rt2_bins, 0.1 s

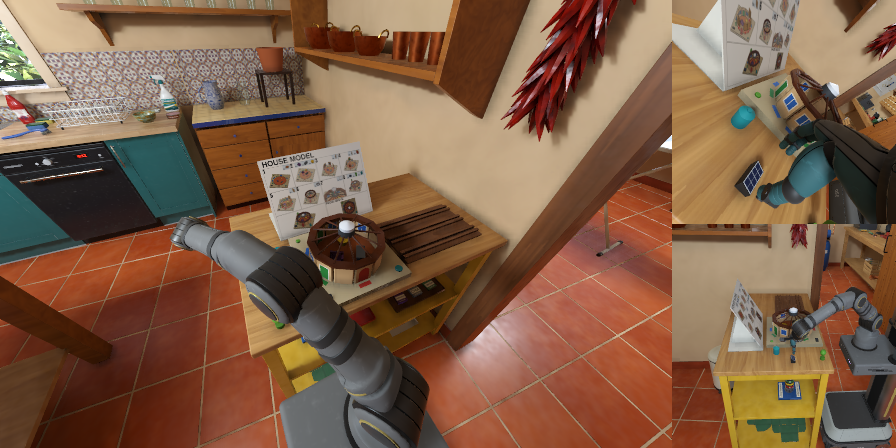R 499 146 84, 0 -3 -100, 0 -100 3, 53, tips 13 6 104, 18 71 105, 4 72 105. Base. Camera 16 123 614, 68 -33 -65, -43 -90 0

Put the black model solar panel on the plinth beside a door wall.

0 128 128 124 128 128 127 89 128 128 128 128 128 128 128 128 128 128 128 128
